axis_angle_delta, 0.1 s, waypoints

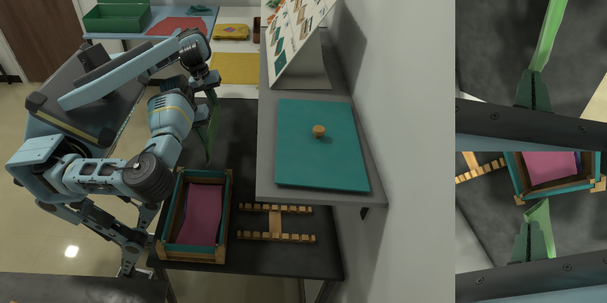R 455 -17 215, 34 -1 -94, -94 -2 -34, 2. L 454 200 216, 34 1 -94, -94 -1 -34, 2. Base. Camera 659 -770 910, -12 71 -70, 99 14 -3

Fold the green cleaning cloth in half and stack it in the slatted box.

right position: 0.0 0.0 -0.1; rotation: 0.80 -0.56 -0.21 0.3; gripper: 0.1
left position: 0.0 0.0 0.0; rotation: -0.40 -0.91 0.06 0.4; gripper: 0.1
base: 0.0 -0.1 0.0
